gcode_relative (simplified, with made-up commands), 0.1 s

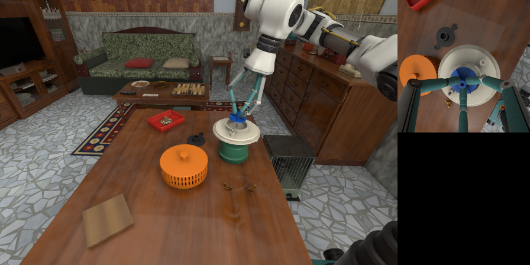R 438 -304 185, 22 -4 -97, -97 13 -23, 10, tips 0 -13 198, 9 5 198, -10 5 198. Base. Camera 549 249 470, 4 -83 -56, -100 -5 0

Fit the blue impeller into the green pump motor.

G91 G1 X1.1 Y-0.5 Z-1.0 A-0.2 B0.5 C0.0 S0.0
